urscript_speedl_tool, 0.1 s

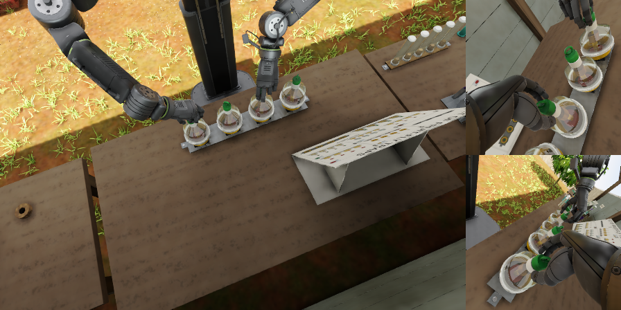R -193 687 411, -1 100 0, 90 1 43, 34, tips 12 16 104, 20 62 105, 5 63 106, -8 34 56, -18 33 50. L 41 686 501, 1 100 1, 17 -1 99, 34, tips 12 -16 104, 20 -63 106, 5 -63 105, -8 -33 55, -18 -33 50. Base. Camera 841, -8 92 38, 100 8 0

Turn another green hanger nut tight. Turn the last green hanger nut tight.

speedl(in_tool([0.005, 0.003, -0.005, 0.02, 0.07, -1.35]), a=5) # right
rq_move(147) # right
set_thumb([0.000, 0.000, 0.000]) # right
set_index([0.000, 0.000, 0.000]) # right
set_middle([0.000, 0.000, 0.000]) # right
set_ring([0.000, 0.000, 0.000]) # right
set_little([0.000, 0.000, 0.000]) # right
speedl(in_tool([-0.002, -0.006, -0.003, 0.03, 0.00, -1.11]), a=5) # left
rq_move(146) # left
set_thumb([0.000, 0.000, 0.000]) # left
set_index([0.000, 0.000, 0.000]) # left
set_middle([0.000, 0.000, 0.000]) # left
set_ring([0.000, 0.000, 0.000]) # left
set_little([0.000, 0.000, 0.000]) # left
set_base([0.000, 0.000, 0.00])
